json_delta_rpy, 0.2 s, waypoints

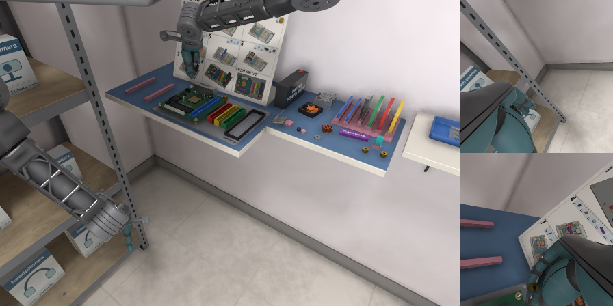R 525 8 953, 0 0 -100, 95 31 0, 6, tips 15 37 124, 23 59 125, 6 57 125, -10 43 55. L 76 112 632, -1 0 -100, -88 -48 1, 96, tips 15 12 123, 21 -106 124, 4 -106 125, -13 -107 122. Camera -371 -267 1364, 76 11 -64, 15 -99 0

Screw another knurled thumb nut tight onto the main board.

{"right": {"position": {"x": 1.8, "y": 4.4, "z": -20.9}, "rotation": {"roll": 0.1, "pitch": -0.2, "yaw": 0.3}, "grip": 0.00, "thumb": {"thumb_x": 0.8, "thumb_y": 14.0, "thumb_z": -4.7}, "index": {"index_x": -1.2, "index_y": -6.6, "index_z": -2.4}, "middle": {"middle_x": -0.2, "middle_y": -7.3, "middle_z": -3.2}, "ring": {"ring_x": 0.0, "ring_y": -0.4, "ring_z": 0.4}}, "left": {"position": {"x": -0.8, "y": -0.5, "z": -0.1}, "rotation": {"roll": 0.0, "pitch": 0.1, "yaw": 0.0}}}
